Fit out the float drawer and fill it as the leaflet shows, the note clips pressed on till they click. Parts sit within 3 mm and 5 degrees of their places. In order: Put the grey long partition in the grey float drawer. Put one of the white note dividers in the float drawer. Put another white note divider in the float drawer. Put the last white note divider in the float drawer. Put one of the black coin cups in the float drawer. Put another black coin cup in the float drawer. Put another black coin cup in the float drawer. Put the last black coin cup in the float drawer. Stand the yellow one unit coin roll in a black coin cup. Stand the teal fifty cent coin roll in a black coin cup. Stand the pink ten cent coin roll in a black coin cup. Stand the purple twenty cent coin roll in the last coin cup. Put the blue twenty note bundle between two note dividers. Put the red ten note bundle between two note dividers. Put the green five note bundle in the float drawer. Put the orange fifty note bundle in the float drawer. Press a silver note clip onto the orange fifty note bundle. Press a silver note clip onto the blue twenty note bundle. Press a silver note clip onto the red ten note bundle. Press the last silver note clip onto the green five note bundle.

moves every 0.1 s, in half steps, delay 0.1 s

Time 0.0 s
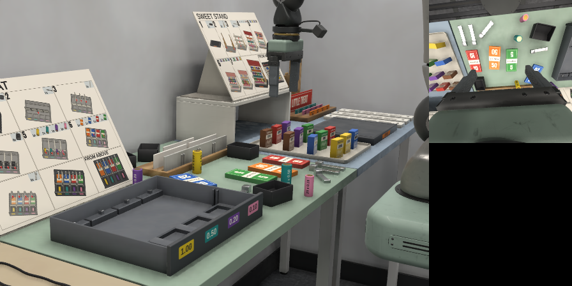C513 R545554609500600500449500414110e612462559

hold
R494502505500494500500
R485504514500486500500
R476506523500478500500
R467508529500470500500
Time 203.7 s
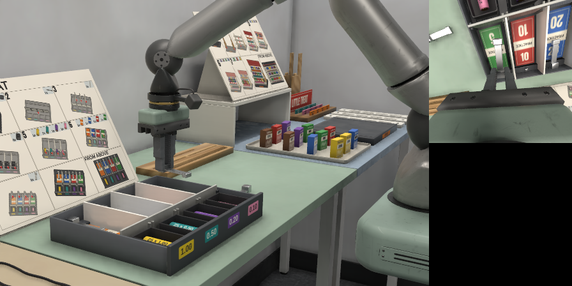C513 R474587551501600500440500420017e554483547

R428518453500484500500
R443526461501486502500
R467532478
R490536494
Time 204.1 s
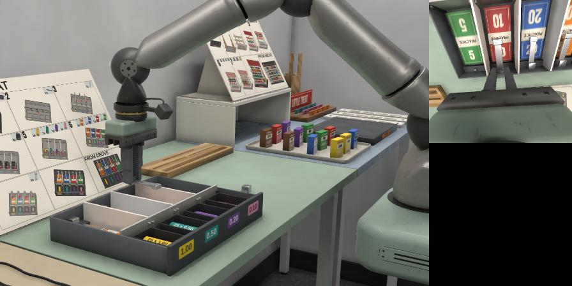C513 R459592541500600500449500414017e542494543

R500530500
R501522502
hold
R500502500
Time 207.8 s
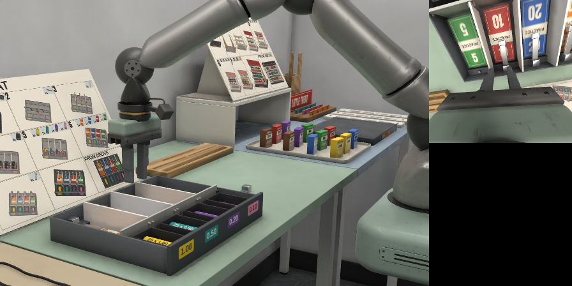C513 R463590544500600500438500422028e543493544

R554492529500534500500
R555494531500534500500
R555496531500534500500
R554498529499534498500
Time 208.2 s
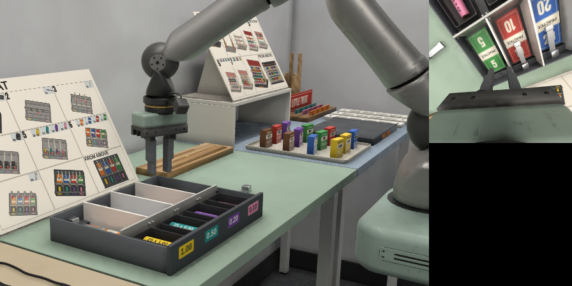C513 R475589551500600500419499441028e552485545

R552498530499534498500
R552498530500534500500
R554498529502534499500
R554500529499536498503
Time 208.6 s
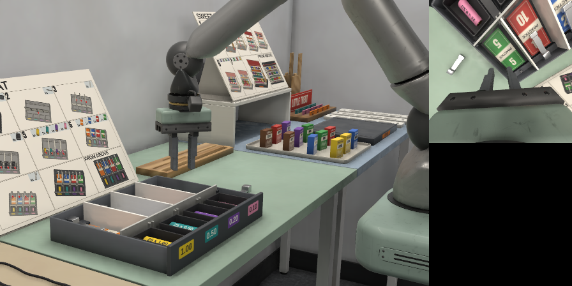C513 R487588558500600500407500464028e560479546

R552502530500536500500
R555502531500534500500
R554502529500534500500
R553504532499534498500
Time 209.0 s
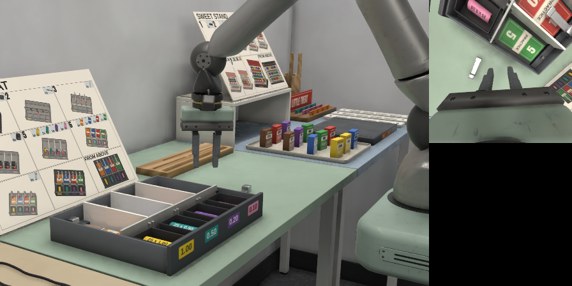C513 R499589565500600499400499491031e567474546

R554504529501534497500
R555506531502534499500
R552510530500534500500
R550514529500534500500
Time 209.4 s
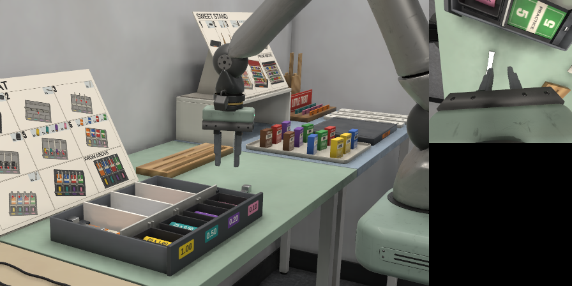C513 R511590572500600500402500518031e573471546

R545520525500532500500
R538524519499528498500
R524522513499520498500
R510518506500512500500
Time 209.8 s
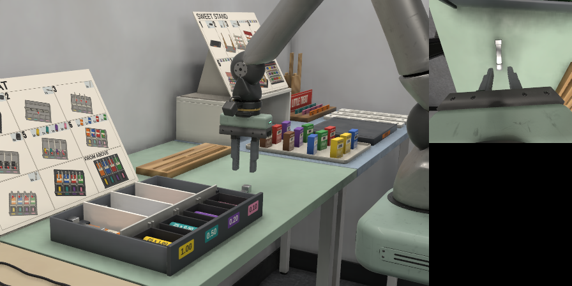C513 R520594577500600499408500540031e576470547

R504510503
hold
R500500500
hold
R500504500
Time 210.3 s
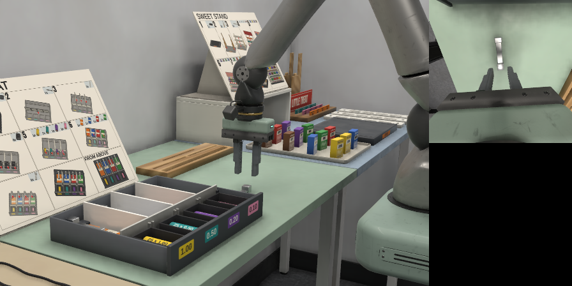C513 R521596577500600499410500543031e575471548

R500520500500502500500
R500536500
R500540500
R500534500
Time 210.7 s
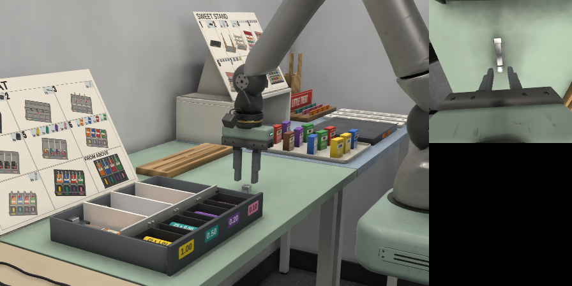C513 R521602577500600499410500544031e572472549

R500522500
R502510499
hold
hold
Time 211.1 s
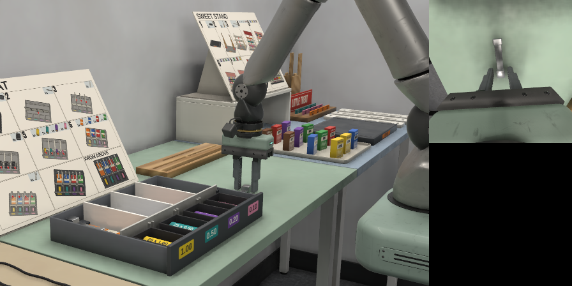C513 R521606577500600499410500544031e568474550

R500500500502500499469
hold
R500500500500500500500
hold
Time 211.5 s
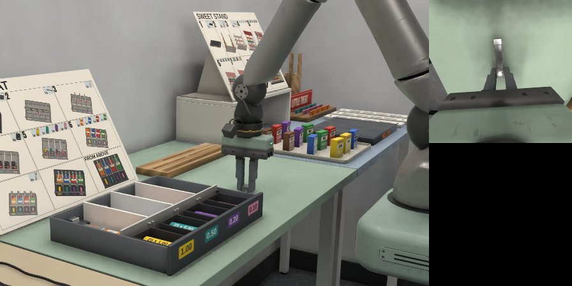C513 R521606577500600500410500544017e568474550

hold
hold
R500492500
R500482500500498500500
R496468500500486500500
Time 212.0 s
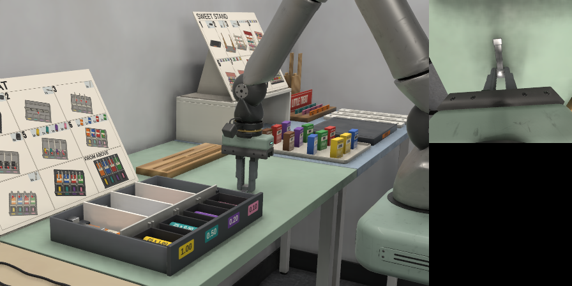C513 R521605577500600500410500544017e568474550

R492458497500474500500
R484454494500468500500
R473454491500464500500
R464462486500464500500
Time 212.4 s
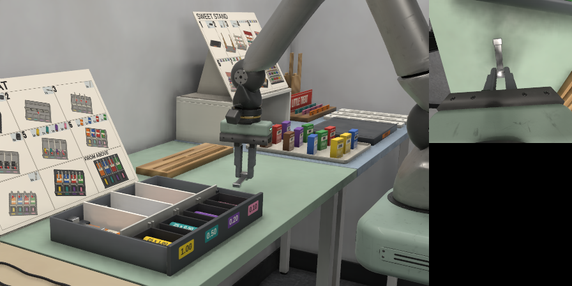C513 R520598577500600500405500531017e574471548

R459468484500464500500
R455476484500464500500
R452484483500464500500
R449488482500464500500
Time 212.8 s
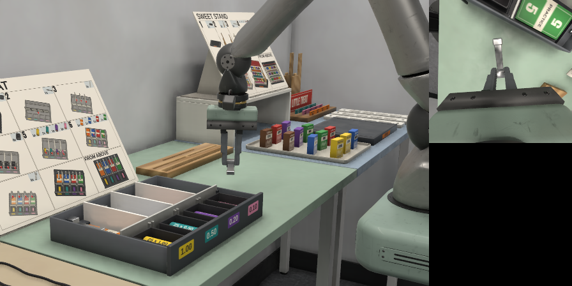C513 R511589573500600500400500500017e574471548

R447490481498464501500
R448494481498464501500
R449498482500466500500
R449500482501466502500
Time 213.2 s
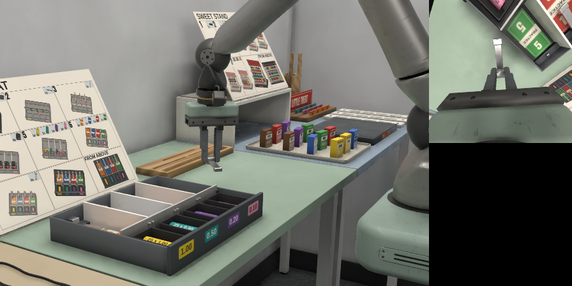C513 R499587569500600500404500472017e568474548

R447500483501464502500
R448500481500464500500
R448504481500464500500
R447504481500464500500
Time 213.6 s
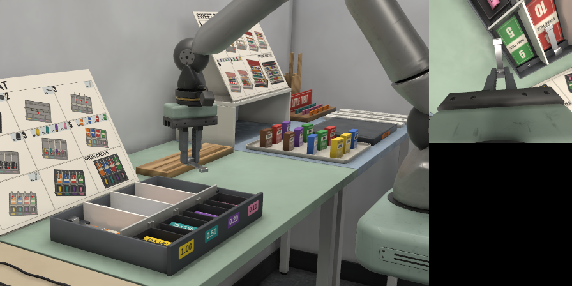C513 R487587565500600500415500447017e561478549

R447504483500464500500
R449506482500466500500
R451510481499466503500
R457516485499468503500
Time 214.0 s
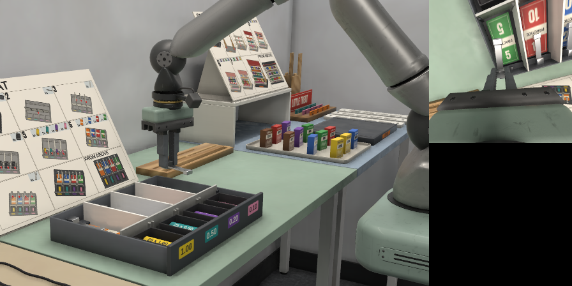C513 R476588561501600500433500426017e553484550

R468524489500472500500
R484530494500484500500
R495534498
R500530500
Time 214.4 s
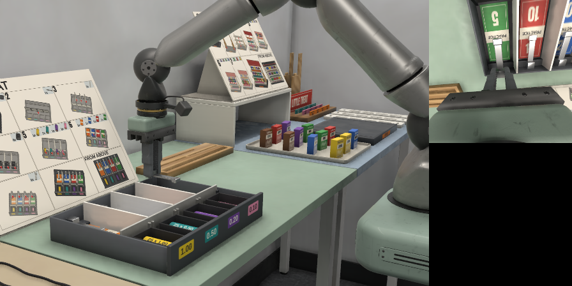C513 R469593558500600500449500414017e547490551

R500522500
R502510499
hold
R500500500
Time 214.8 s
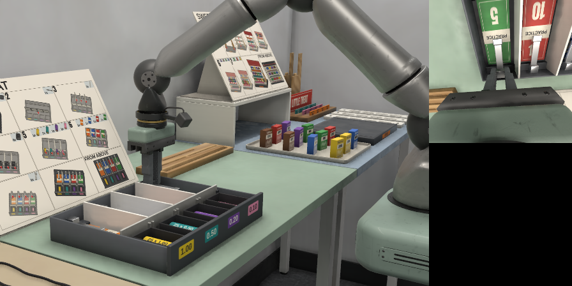C513 R469598558500600500449500414017e545491552

hold
hold
R496502502
R495506504
R497510504
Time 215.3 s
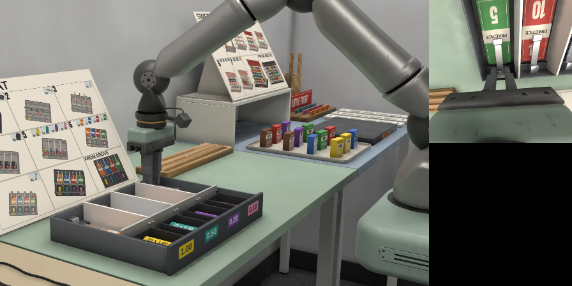C513 R468598559500600500449500414017e545492552

R498510501
R500512500
R500512500
R500516500
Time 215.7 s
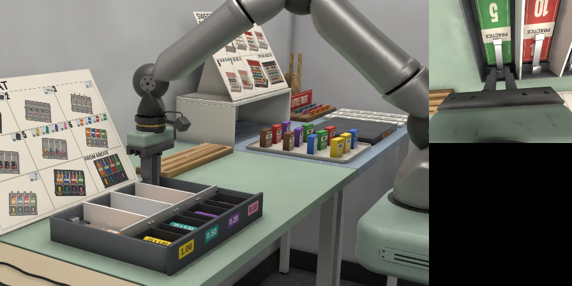C513 R468601559500600500449500414017e544493552

R500514500
hold
R498512501
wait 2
R498506501
R498500501
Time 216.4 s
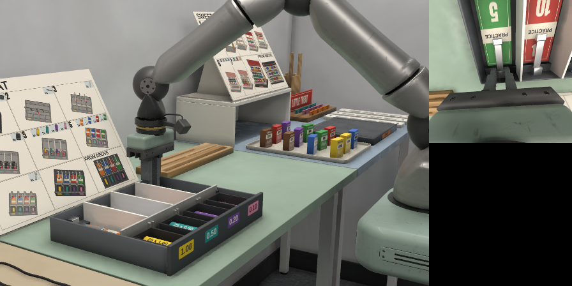C513 R468602559500600500449500414017e543494552

R498498501
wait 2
R498498501500500500514
R498498501500500500511
hold
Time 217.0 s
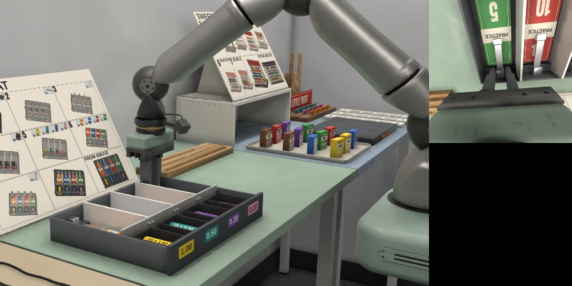C513 R468601559500600500449500414031e544494552

hold
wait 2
R500488500
R500474500
R502466499
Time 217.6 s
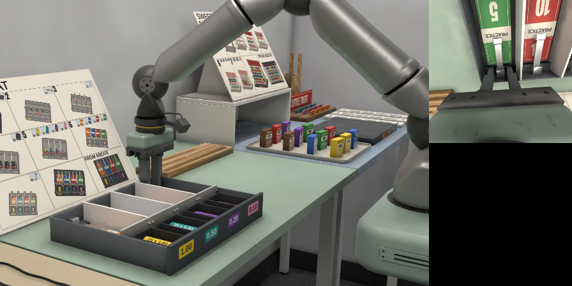C513 R468600559500600500449500414028e544493552

R502462495
R508448471
R516436446
R524436426
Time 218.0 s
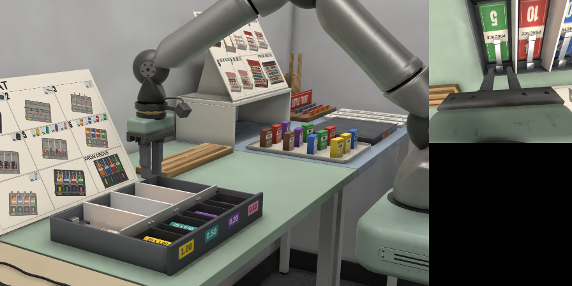C513 R469591556500600500449500414028e548489550

R527442418
R529446413
R530448410500500500512
R528454415
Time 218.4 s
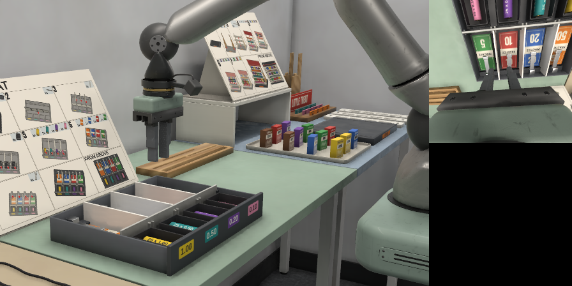C513 R474577539500600500449500414028e557481542

R525458423
R517470443
R511480463
R506492484
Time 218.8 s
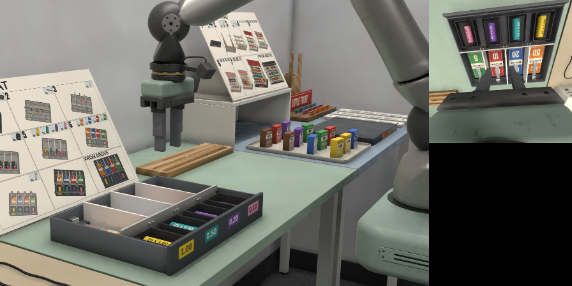C513 R480568522500600500449500414040e563476536

hold
hold
hold
hold
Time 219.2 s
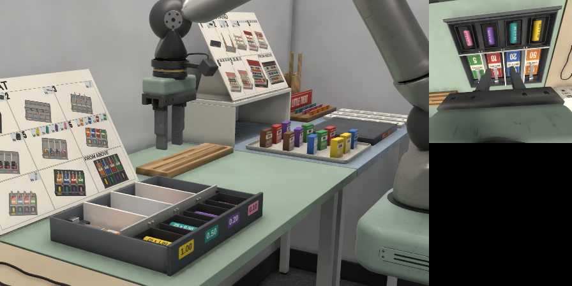C513 R481567520500600500449500414040e564476536

hold
hold
hold
hold
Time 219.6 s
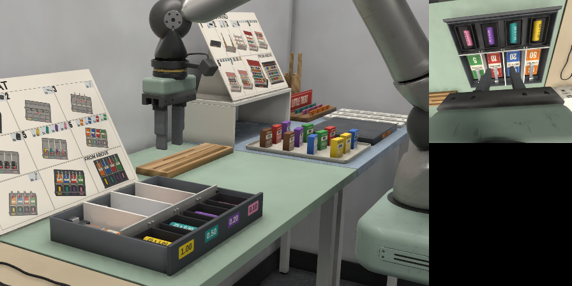C513 R481567520500600500449500414040e564476536

hold
hold
hold
hold
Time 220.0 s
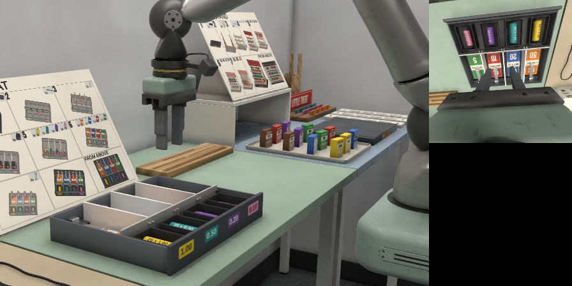C513 R481567520500600500449500414040e564476536

done
